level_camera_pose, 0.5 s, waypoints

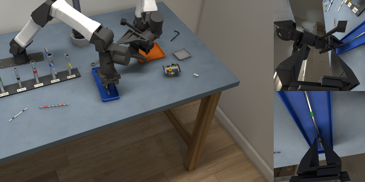R -88 955 975, 6 98 -19, 95 0 31, 17. L -35 815 1055, -66 14 -74, 3 99 16, 75. Camera 977, 3 71 70, 100 -4 0
R478739494506598481595500531017 L491704514434514426503599516075

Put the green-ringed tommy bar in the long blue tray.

R475724494506598481595500531068
